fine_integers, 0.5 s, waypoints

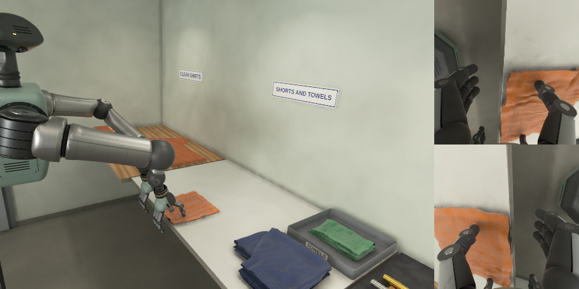R 566 -33 13, 30 -2 -96, -96 -1 -30, 100, tips 0 -59 145, 23 57 147, 0 58 147, -23 58 147. L 565 151 14, 26 1 -97, 97 0 26, 101, tips 0 60 144, 23 -58 146, 0 -58 146, -23 -58 146. Base. Camera 98 -1042 722, 54 79 -30, 83 -55 5
56565,-3282,1306,-20795,20554,-3317,9966,0,-5944,14487,2303,5739,14655,0,5793,14656,-2303,5766,14652,56550,15116,1353,20877,20831,2796,10082,0,6020,14437,2303,-5787,14644,0,-5832,14640,-2303,-5815,14635,0,0,0

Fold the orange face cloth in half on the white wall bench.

56470,-3313,-123,-20788,20551,-3307,10000,0,-5940,14481,2303,5777,14649,0,5846,14647,-2303,5768,14642,56416,15025,-66,20625,20607,3162,10071,0,6032,14429,2303,-5839,14640,0,-5753,14676,-2303,-5850,14630,-3,7,0
